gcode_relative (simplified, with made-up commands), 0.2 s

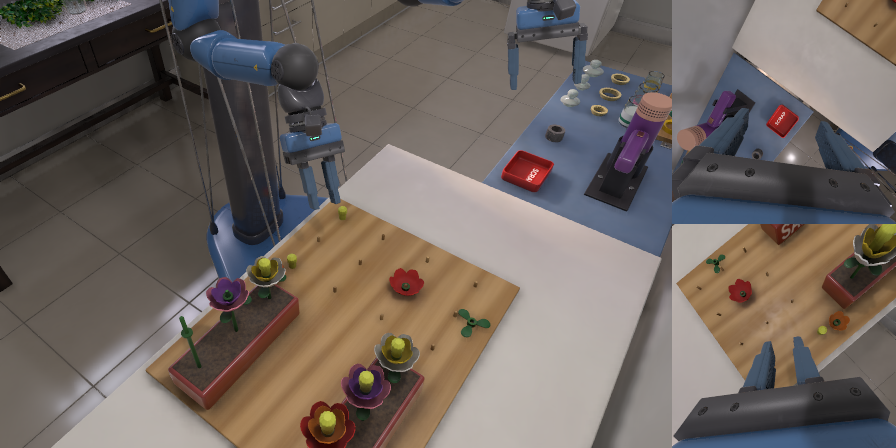R 412 -326 118, 46 -28 -84, -52 -85 0, 28. L 632 42 253, 29 -10 -95, -89 -40 -23, 94. Base. Camera 807 -846 711, -41 58 -71, 81 58 0

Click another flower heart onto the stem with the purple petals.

T1 G91 G1 X-3.8 Y37.5 Z-20.1 A0.1 B0.3 C4.5 S28.0
